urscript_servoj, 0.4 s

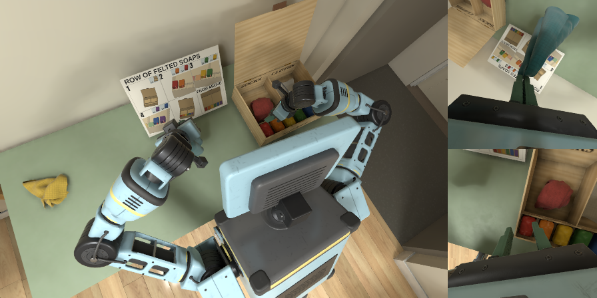R joints 144 59 -87 119 106 -90 38, 456 -233 1029, 19 17 -97, 43 -90 -7, 40. L joints 151 42 -69 108 -84 89 78, 497 135 1220, 59 -33 -74, 2 92 -39, 2. Torso joints 341. Base. Camera 225 214 1868, 22 -23 -95, -48 -87 10
servoj([2.5094, 1.0225, -1.5186, 2.0807, 1.8475, -1.5622, 0.6606]) # right
rq_move(161) # right
servoj([2.6283, 0.7371, -1.2067, 1.8786, -1.4727, 1.5468, 1.3603]) # left
rq_move(250) # left
set_torso([0.341])
set_base([0.000, 0.000, 0.0000])

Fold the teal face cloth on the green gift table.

rq_move(247) # left
set_base([0.000, 0.000, 0.0001])
